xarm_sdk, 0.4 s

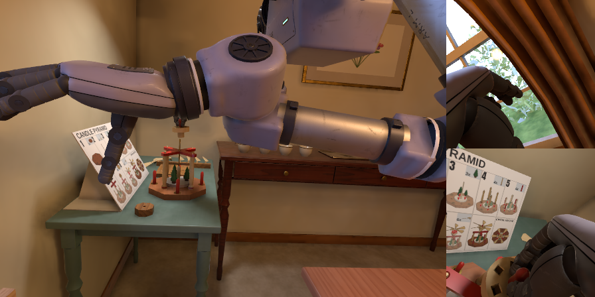R 350 -419 293, 0 0 -100, 77 -64 0, 6, tips 15 34 124, 21 56 126, 5 54 124, -12 43 56, -28 40 51. L 388 334 342, 61 -1 -79, -77 -26 -59, 96, tips 15 12 123, 26 -105 124, 5 -106 125, -16 -106 122, -40 -102 103. Base. Camera 225 601 406, -6 -98 -20, -100 4 7
right.set_servo_cartesian([350.1, -419.0, 292.9, -180.0, 0.1, 50.2])
right.set_gripper_position(51)
right.move_thumb(14.9, 34.2, 124.2)
right.move_index(21.2, 55.9, 125.9)
right.move_middle(5.0, 54.1, 124.5)
right.move_ring(-11.8, 42.7, 55.8)
right.move_little(-27.7, 40.0, 50.9)
left.set_servo_cartesian([388.5, 333.6, 342.1, -143.6, -9.7, -78.3])
left.set_gripper_position(850)
left.move_thumb(15.0, 12.0, 123.1)
left.move_index(25.9, -105.4, 124.4)
left.move_middle(5.0, -106.2, 125.3)
left.move_ring(-16.1, -106.3, 121.7)
left.move_little(-39.7, -102.0, 103.2)
base.move(0.0, 0.0, 0.0)

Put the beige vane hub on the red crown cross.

right.set_servo_cartesian([348.9, -419.2, 290.8, -180.9, -1.4, 49.3])
right.set_gripper_position(0)
right.move_thumb(16.8, 48.6, 119.5)
right.move_index(20.2, 46.5, 122.6)
right.move_middle(5.0, 49.7, 122.4)
right.move_ring(-11.6, 42.8, 55.7)
right.move_little(-27.5, 40.0, 50.9)
left.set_servo_cartesian([388.3, 333.4, 341.9, -143.6, -9.7, -78.3])
